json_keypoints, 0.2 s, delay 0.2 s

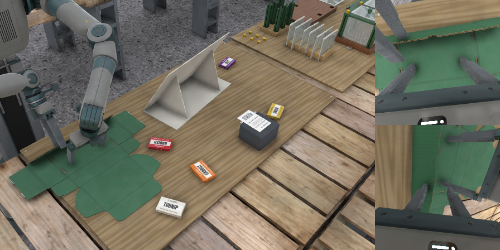R 577 -52 70, 50 0 -87, 87 0 50, 56. L 634 20 18, -37 0 -93, 0 100 0, 128. Base. Camera 1598 -425 1083, -51 53 -68, 71 71 2
{"right": {"points": [517.9, -52.2, 174.4, 544.4, -51.8, 51.3, 610.4, -51.9, 89.0]}, "left": {"points": [678.0, 19.6, 129.8, 634.0, 93.5, 18.1, 634.0, -54.3, 18.1]}, "base": [0.0, 0.0, 0.000]}

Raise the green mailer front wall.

{"right": {"points": [523.6, -53.2, 165.2, 550.4, -53.0, 42.2, 616.4, -53.0, 80.2]}, "left": {"points": [675.7, 20.3, 115.7, 631.5, 94.3, 4.2, 630.7, -53.7, 4.4]}, "base": [-0.1, 0.0, 0.000]}
